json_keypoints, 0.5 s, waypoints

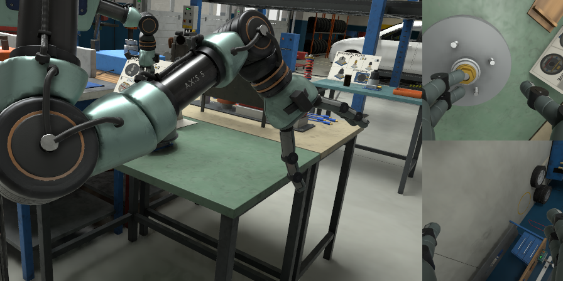R 460 -329 291, 69 -16 -71, 72 7 69, 126, tips 0 -75 145, 12 74 146, -12 74 147. L 401 597 209, 8 14 -99, 50 85 16, 68, tips 0 43 146, 12 -42 147, -12 -42 147. Base. Camera 26 -798 490, 40 86 -31, 91 -40 8
{"right": {"points": [377.4, -309.4, 375.8, 407.0, -333.8, 240.7, 512.8, -323.7, 341.0], "thumb": [0.0, -75.1, 145.4], "index": [11.5, 74.0, 146.4], "middle": [-11.5, 73.9, 147.0]}, "left": {"points": [391.9, 579.7, 327.7, 423.4, 634.1, 216.4, 379.0, 559.2, 202.2], "thumb": [0.0, 43.2, 145.7], "index": [11.5, -41.9, 146.5], "middle": [-11.5, -42.3, 146.7]}, "base": [0.0, 0.0, 0.000]}

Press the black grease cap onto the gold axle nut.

{"right": {"points": [377.2, -309.4, 376.1, 406.8, -333.7, 240.9, 512.5, -323.6, 341.3], "thumb": [0.0, -75.2, 145.4], "index": [11.5, 74.5, 146.4], "middle": [-11.5, 73.5, 147.2]}, "left": {"points": [358.9, 632.5, 279.7, 380.6, 720.5, 189.5, 384.3, 639.1, 154.5], "thumb": [0.0, 43.9, 145.1], "index": [11.5, -42.0, 146.4], "middle": [-11.5, -42.2, 147.0]}, "base": [0.0, -0.1, -0.001]}
